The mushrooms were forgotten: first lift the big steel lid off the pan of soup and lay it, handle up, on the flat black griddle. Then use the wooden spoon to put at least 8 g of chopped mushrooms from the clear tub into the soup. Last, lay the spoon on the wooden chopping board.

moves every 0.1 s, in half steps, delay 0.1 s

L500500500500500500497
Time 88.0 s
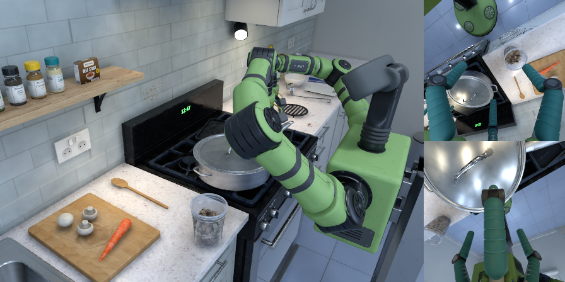C528 R553635545500600500553500585102e621591560 L533612460500600500446500416102e521570393

R499502501500504503500 L490508505500506503500
R496504502497510506493 L475518512499514507490
R490510502498522511500 L450538527498528514500
R486514503495532517495 L423556541495540520493
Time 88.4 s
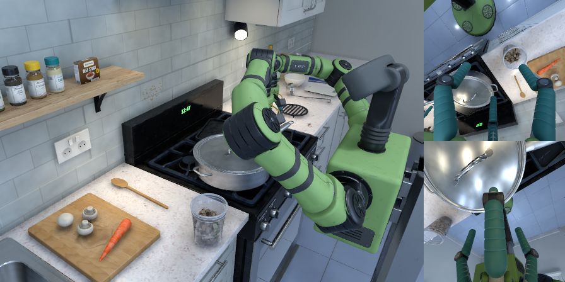C528 R553635545498600500556501583095e621591560 L531613461498600500443499418092e520570393

R483520503495542523500 L405570551495550526500
R482522505494546527496 L396576556494556527493e469534542
R482522505494548527500 L394578557494560530500e472534539
R482520505494550527495 L393578556494560530493e473536538
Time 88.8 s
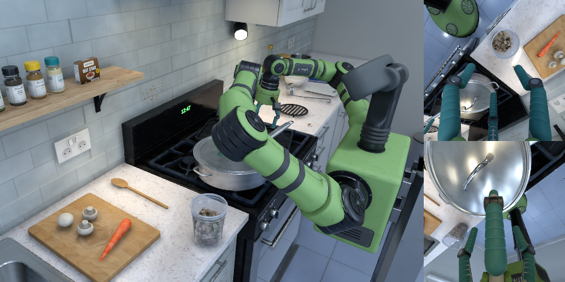C528 R550638546486599499572511568086e625593561 L516624469485599499424488436078e515575400

R482520505494550527500 L391578557495560531500e471542533
R479520505492550529495 L390578559495560531493e471546531
R479520505492548529500 L390580559495560531500e471548528
R480520506492550529495 L392580560495560531494e473548526
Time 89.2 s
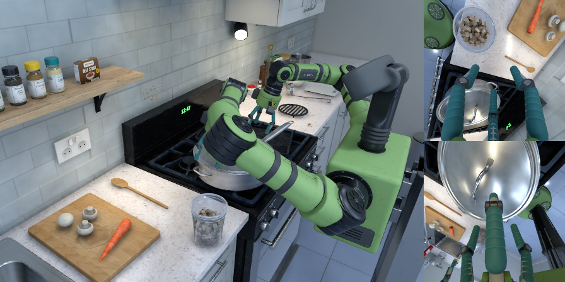C528 R547641547471596501585526545076e630596563 L499637478469595504410473465064e511582406

R483520506494550527500 L393578559495560531500e475550523
R483520506495550528496 L394578560495560531493e477552522
R482520505495550528500 L393576559495560531500e477556519
R480520506495548528495 L393578559495560531492e478558520
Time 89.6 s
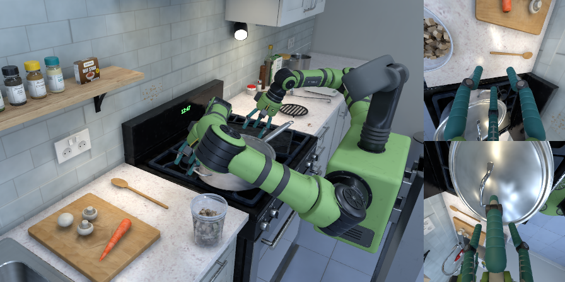C528 R544645548457590509589541519066e635599564 L482650488457589513410457497051e506590410

R480520506494550527500 L394578560495560531500e479560519
R482520508492550529495 L394582560495562531495e481564520
R482520508492550529500 L399586558497560530500e482568525
R483520506492550529496 L405592554497554527500
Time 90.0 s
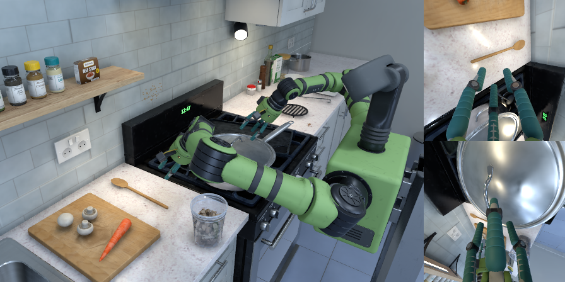C528 R541648549447583519584554493056e636601564 L465662497449582526422443527038e503599414

R483520506494548527500 L421602546498540520500
R483518506494546527500 L437614537499524513500
R486516506495540523500 L457610525
R490512505496532519500 L472594518
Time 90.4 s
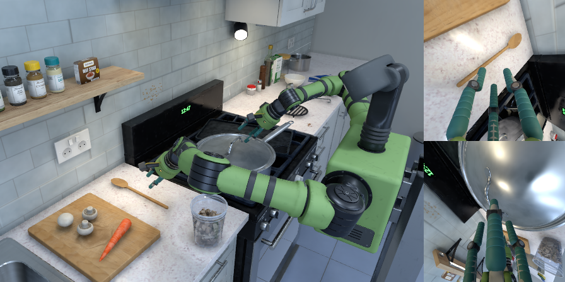C528 R538651550442575531569566471052e634603565 L452679505448577536436437544038e501611420

R494508503498522511500 L485560510
L493532504501500501500
hold
hold
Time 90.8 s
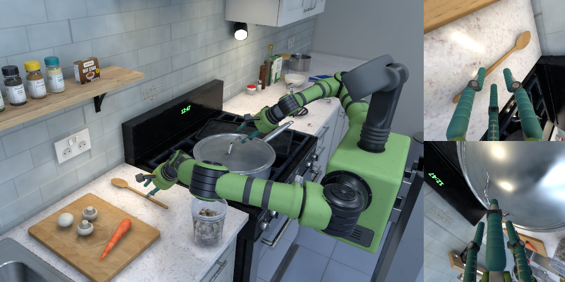C528 R537652550441572537561570462052e630603565 L449689506447577537437436544038e501620424

hold
R499502501 L500502500
R489512506500498500500 L497514503
R478526512500496500494e484502499 L496526507500500500497
R467538518 L495538509
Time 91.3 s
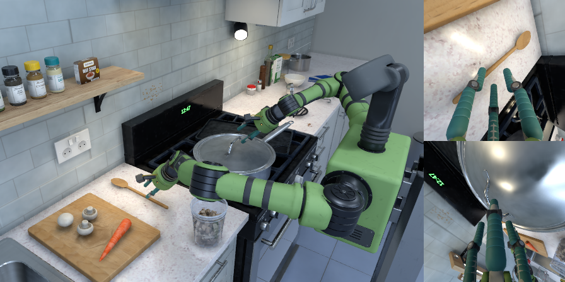C528 R537653551441572537561570462052e630604565 L449690506447577537437436544038e501621424

R461546521500498500492 L496542510500500500493e508520521
R462544522 L495540506
R468538519 L497534503
R479524513 L500522500
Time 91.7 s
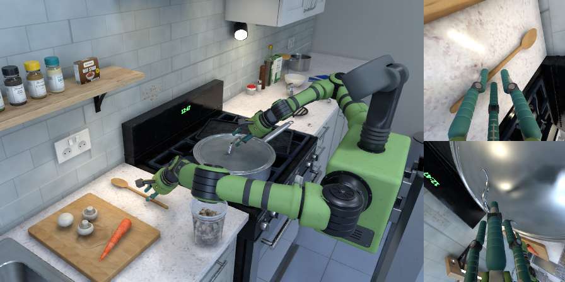C528 R531659554441572537561569463042e626605565 L448696508447577537437436544028e502624427

hold
hold
hold
hold
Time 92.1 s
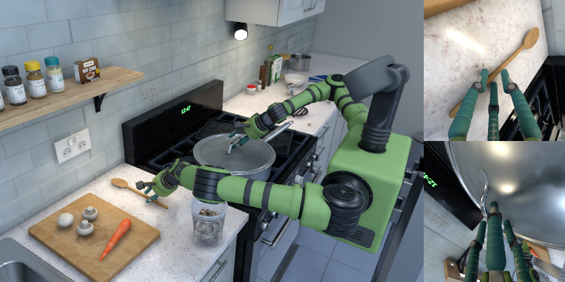C528 R529662555441572537561570463042e623606565 L448698508447576537437435543028e503626428

hold
hold
R496502502
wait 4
R499502501499500499460 L500508500499500499472
R499502501499500499460 L500504500
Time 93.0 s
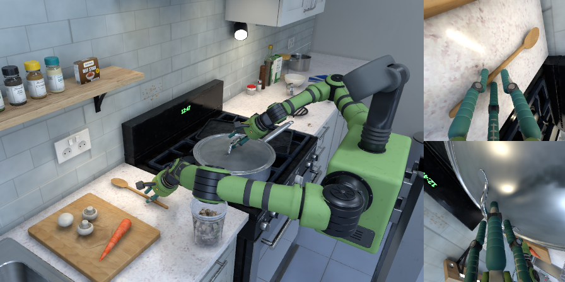C528 R529662555441572537561570463042e623606565 L448698508447576537438435543028e503626428

R499500501500500500460
R499496501500500500468
R500486500 L499490499
R500470500 L499480499
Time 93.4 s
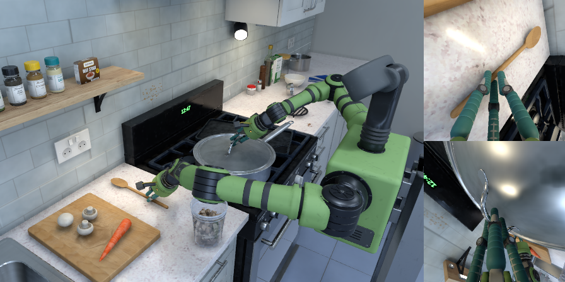C528 R528662555441572536561569462016e623606565 L448698508447577537437436544014e503626428

R500448500 L500464500
R500430497 L501456499
R503428497 L503456497
R504438496 L503464497
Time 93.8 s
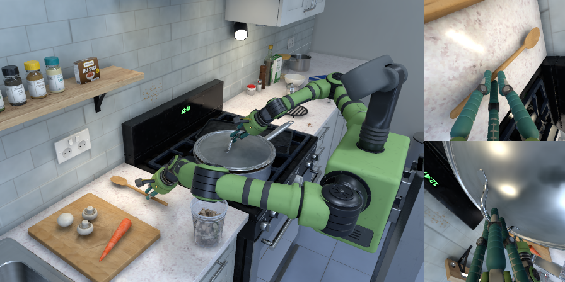C528 R528657556441573536562569462016e624604565 L448694508447577536437436544014e502623427

R501458499
Re503488497
hold
hold
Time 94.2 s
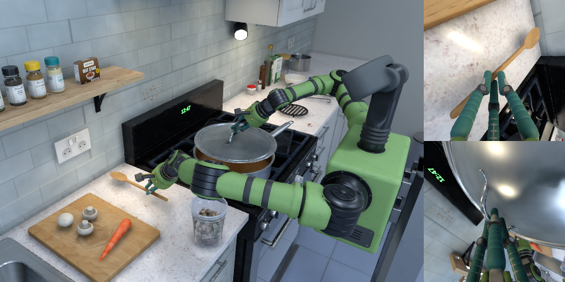C528 R529650556441572536562569462016e625602564 L448690508447577536437436544014e502621426

L501498499
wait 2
R503496497
R504494496 L501498499
hold
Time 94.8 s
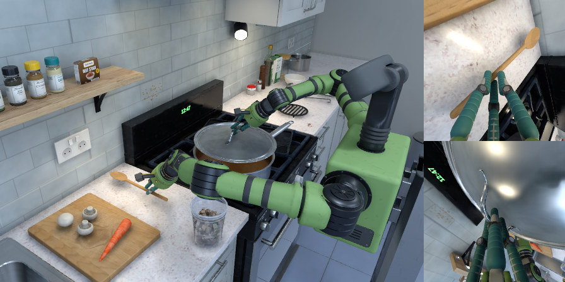C528 R528650556441572536562569462016e625601564 L448690508447577536437436544014e502621426

hold
hold
R503496497
L501498499
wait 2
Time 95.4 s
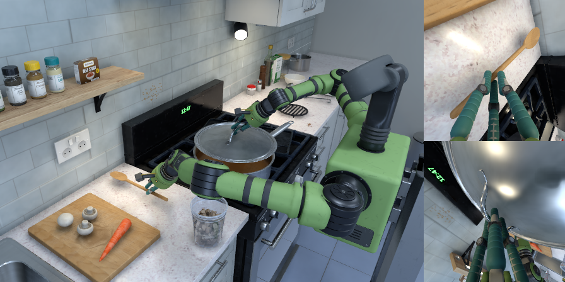C528 R529649555441572536562569462016e625601564 L448690508447577536437436544014e502621426

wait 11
R508496521501502501500 L509498487500514500500
R511496546501506501500 L522500474500528500500
R520496587501510501500 L536500459500544500500
R525494614500514500500e544518506 L547500450500554500500
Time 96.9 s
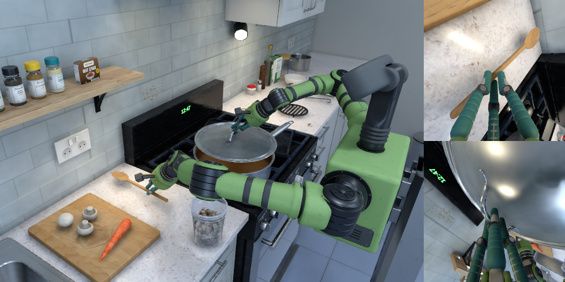C528 R529650558441572537561569462016e627602565 L449690506449577539440436547014e501620423

R528494636501516501500e545518504 L549502445501560499500
R530494643501518501500e538516503 L552504442501564499500
R529494645501518501500e530518503 L549506445501564499500
R529496645501520501500e517514502 L548506449500562500500
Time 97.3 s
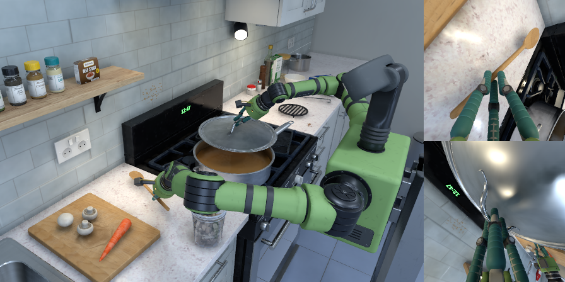C528 R533649578444572541558569457016e634605566 L457690498464577553457436564014e498618407

R529494645501520501500e510508501 L540514458500548500500
R529494645501520501500 L530524468500534500500
R529492645501518501500 L518536481
R529494645501518501500 L508540488
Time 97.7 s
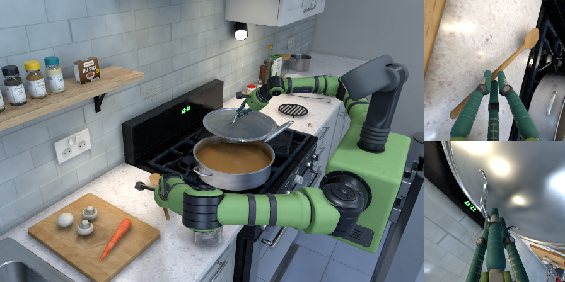C528 R537650602449572547553569451016e636607566 L463692491481577561477436573014e498620396

R529494645501518501500 L501530496
R528496642503518500500 L501516499501500501514
R525508631503516500500 L501504499
R522526614503514500500
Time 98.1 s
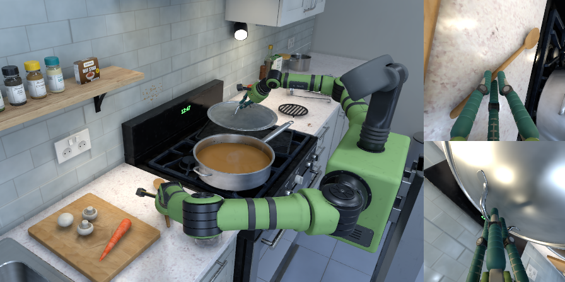C528 R542650626454572551548569446016e632608566 L464697490483577562480436574015e498624396

R514558576501510501500
R505586538 L500498497499498499508
R500604508e485536505 L500486497496488493500e496476510
R497606497e486534503 L501472496492474485507e499458518
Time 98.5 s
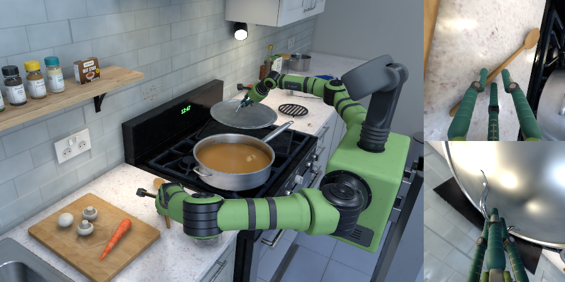C528 R545660642457572554544569443016e624615567 L464697490482577562479436574036e498623396

R498588493 L500460497488454478500
R500566494 L500456497485438472500
R501544496 L500470497482428469500
R500530494 L501484499481424468500
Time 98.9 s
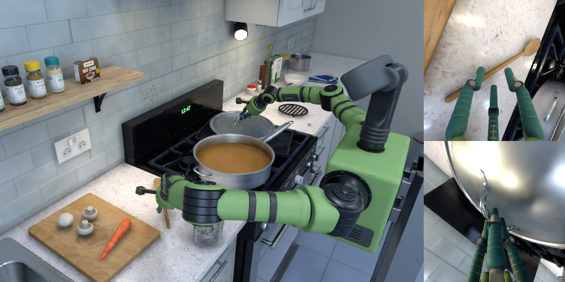C528 R545674642457572555544570443016e623618567 L464693490479582554459443571043e498616399

R500518494 L501496499481424468500
L500502500481424468500e508484573
L501502501482424467500
R501504499499500501534 L504502501481424465500
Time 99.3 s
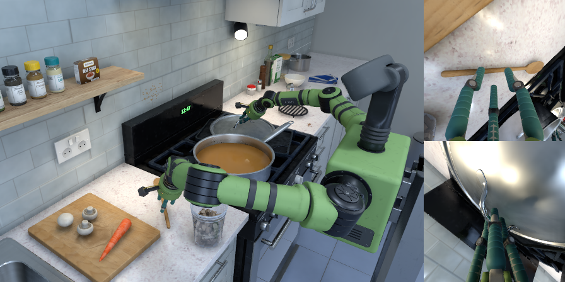C528 R545678641457572555545570444016e622620567 L464691490476591535424460551043e499612409

R500502500 L504502501481424465500
L506502503481424465503
R500500500 L504502504481424468500
R503500500 L506504503481428468500
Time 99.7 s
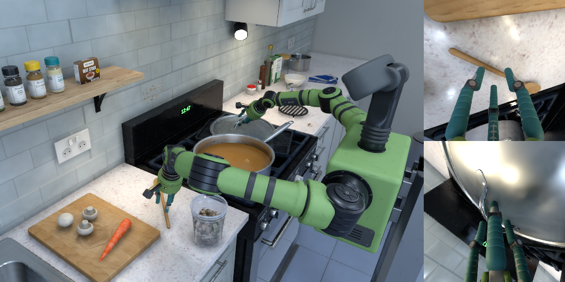C528 R545678641456571555544570444050e622620567 L465691490484597515403481516043e501613421

R508490491 L504502504482438472500
R518474481 L506502503487450476500
R527452465 L504500501491468486500
R535432456500502500503
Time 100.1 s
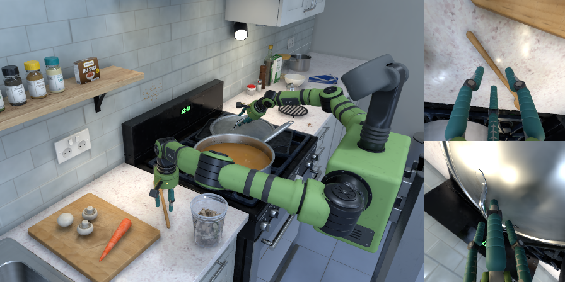C528 R545677640457572555544570444050e624619567 L465692491497600502402498481046e505618433

R538412451
R537398452499500499507
R533390457
R531386458499500499503
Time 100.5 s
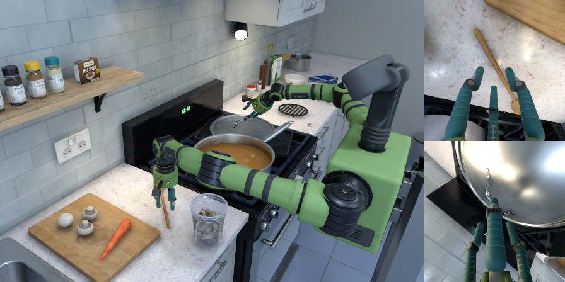C528 R551664633457571555544570443057e636614567 L466692490500600500404500473046e506620436

R531386461 L499500501
R530390462
R524408468
R516432477
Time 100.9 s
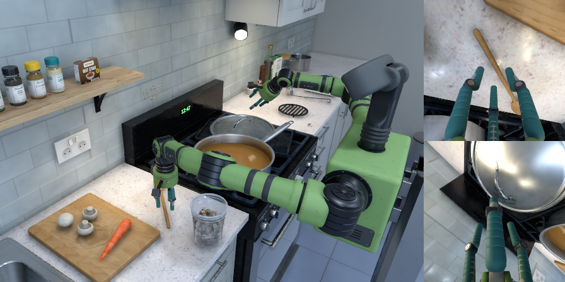C528 R556646627457572555544570443060e644611566 L466692490500600500404500474046e506620436

R509462487
R504482496
hold
hold
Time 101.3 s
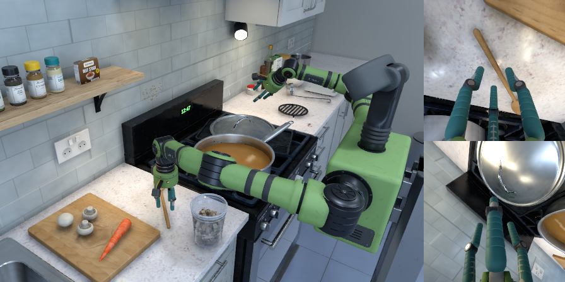C528 R559637623457572555544569443060e646609565 L466692491500600500403500474046e506620436

hold
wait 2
R499500501 L497502500
hold
R499500501
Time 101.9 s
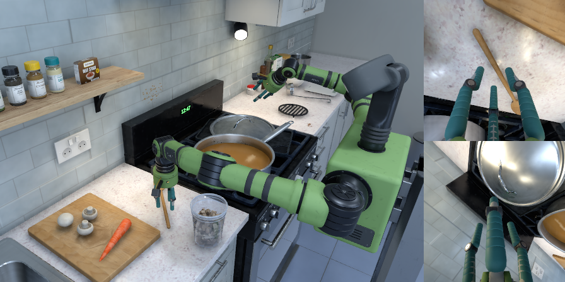C528 R559637624457572555544569443060e646609565 L465692490500600500404500474046e506620436

hold
hold
L500516500500502500500
Re500502500 L499532499e503514506
Re503492497 L497544500e503522508
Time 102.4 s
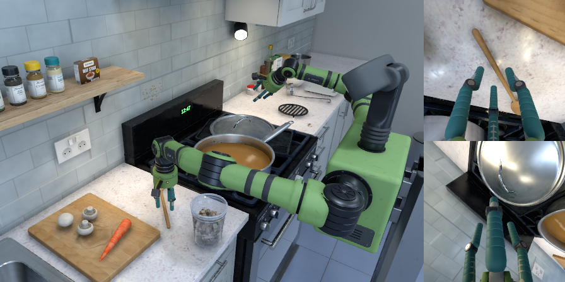C528 R559637624457572555544569443060e646609565 L465692491500600500403500474046e506620436

L497544500500502500494e507522510
L499530501
hold
R500500500
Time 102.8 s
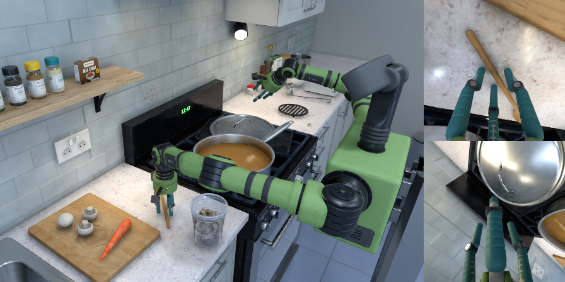C528 R558637624457572555544569443060e646608565 L465699491500600500403500475040e507624438

L500500500500500500460
hold
hold
hold
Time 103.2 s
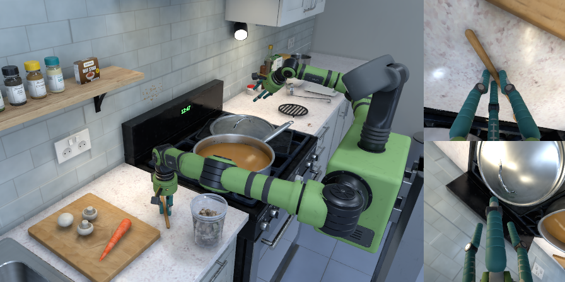C528 R558637624457572555544569443060e646608565 L465699491500600500403500475019e507624438

hold
hold
L501496499
L501478496500504500500
L501450493500510500500
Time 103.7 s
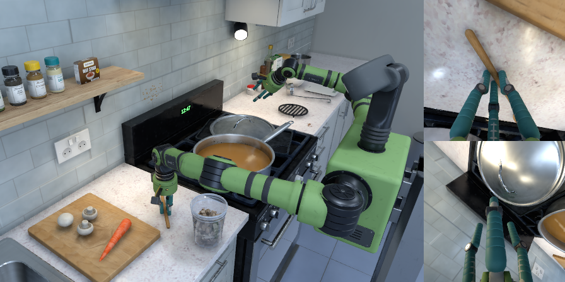C528 R558637624457572555544569443060e646608565 L465699490500600500403500475019e507624438

L502404489500520500500
L505366483501530499500
L506336479501536499500e494402451
L510324471500540500500e500396456
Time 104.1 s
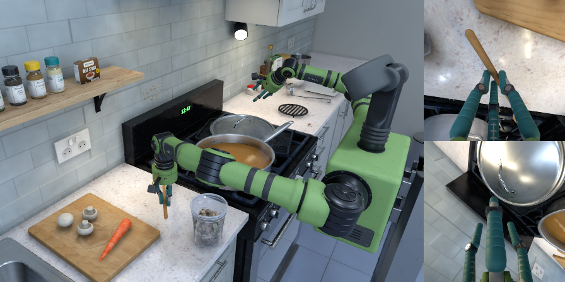C528 R558637624457572555544569443060e646608565 L465684489500600500401500487019e505616433

L513324460492548503500e510398463
L517332444480556506500e517404467
L522344424465568511500e523408470
L525356409452576516500e527408465
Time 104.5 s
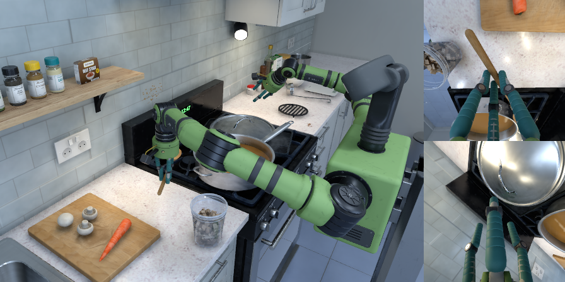C528 R558637624457572555544569443060e646608565 L467656482497600495401498514019e506600426

L526368396443578520500e533408457
L526376390439578527500e536408444
L524388393439572539500e542410435
L521396399439566550500e547414426
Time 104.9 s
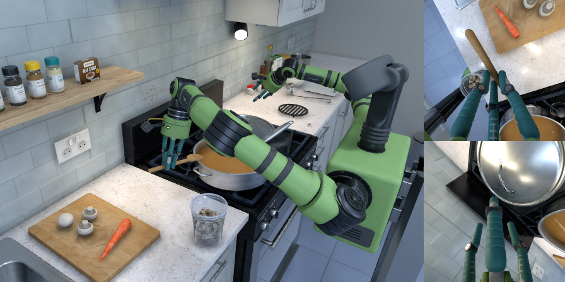C528 R558637624457572555544569443060e646608565 L472635466477593471417497555019e511585419

L520404403442562558500e550420423
L518412410444558560500
L516426425454548552500
L511444444464536541500
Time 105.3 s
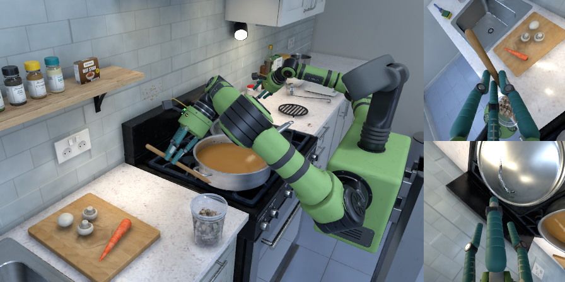C528 R558637624457572555544569443060e646608565 L475619450439568460443497582019e518571406

L506468467478520523500
hold
hold
hold
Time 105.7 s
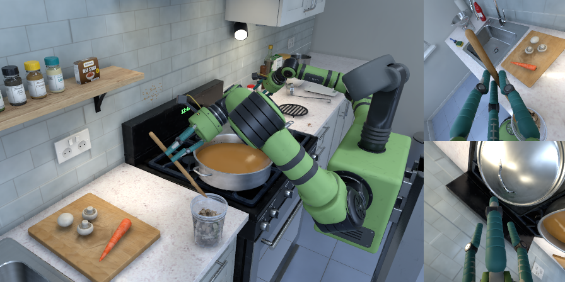C528 R558637624457572555544569443060e646608565 L476614445425553460453500588019e522567399

hold
hold
L510512504497502509500
L519528509493502516500
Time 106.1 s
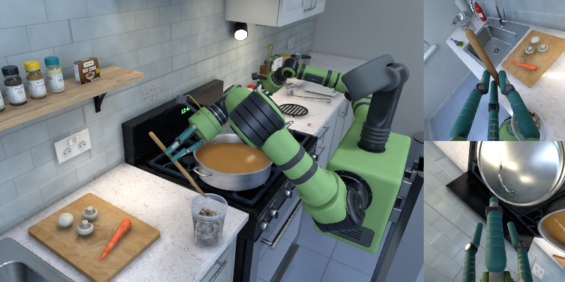C528 R558637624457572555544569443060e646608565 L476614445425553460453500588019e523567400

L530550517488502524500
L536562520485500525500
L530570517e495514572
L520572511496498507500
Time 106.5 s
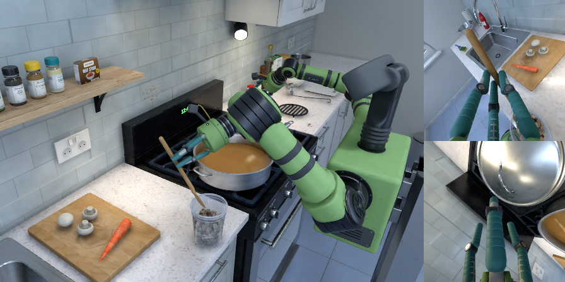C528 R558637624457572555544569443060e646608565 L481621447419541458454500589019e522568406

L510570504501500499500
L506568503503500494500
L506560503503500494500
L507552504503500494500
